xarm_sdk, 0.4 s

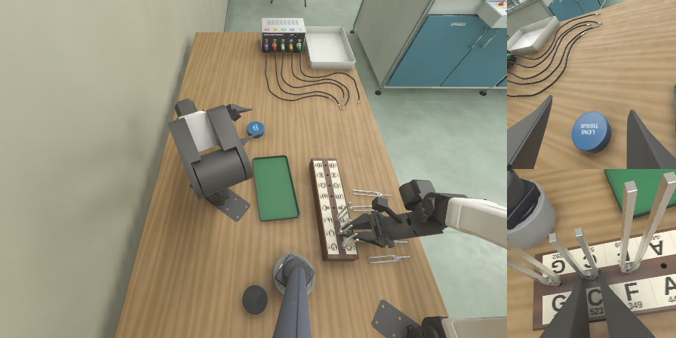R 162 -47 60, -45 60 -66, 80 60 0, 15. L 275 337 116, 89 -30 -35, -46 -65 -61, 75. Camera -106 41 630, 41 31 -85, 61 -80 0
right.set_servo_cartesian([161.6, -46.9, 59.5, -179.8, -48.9, 126.7])
right.set_gripper_position(170)
left.set_servo_cartesian([275.1, 336.6, 115.7, -120.3, -45.4, -86.0])
left.set_gripper_position(850)

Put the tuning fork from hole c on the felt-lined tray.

right.set_servo_cartesian([161.5, -47.0, 63.2, -179.3, -49.0, 126.4])
right.set_gripper_position(139)
